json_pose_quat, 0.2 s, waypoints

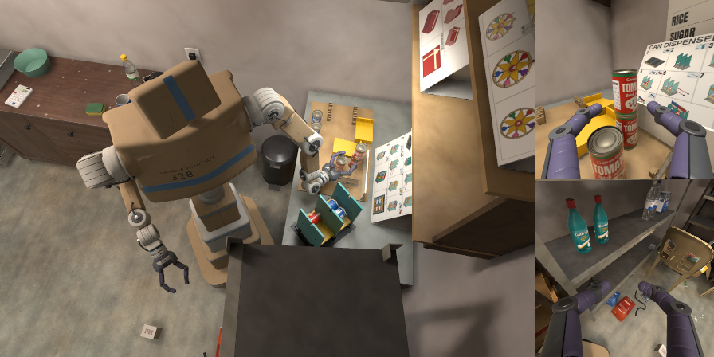R 334 -250 990, 85 11 -52, 17 -98 6, 40, tips 0 -29 146, 0 28 147. L 116 660 957, -19 98 0, 98 19 0, 64, tips 0 41 146, 0 -40 146. Base. Camera 643 7 2306, -40 17 -90, 42 91 -1
{"right": {"position": [0.334, -0.250, 0.990], "rotation": [0.016, -0.867, -0.087, -0.490], "gripper": 0.040, "thumb": [0.000, -0.029, 0.146], "index": [0.000, 0.028, 0.147]}, "left": {"position": [0.116, 0.660, 0.957], "rotation": [0.547, -0.449, -0.546, -0.448], "gripper": 0.064, "thumb": [0.000, 0.041, 0.146], "index": [0.000, -0.040, 0.146]}, "base": [0.000, 0.000, 0.000]}

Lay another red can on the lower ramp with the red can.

{"right": {"gripper": 0.039, "thumb": [0.000, -0.028, 0.145], "index": [0.000, 0.028, 0.146]}, "left": {"position": [0.112, 0.675, 0.958], "rotation": [0.545, -0.449, -0.547, -0.448]}}
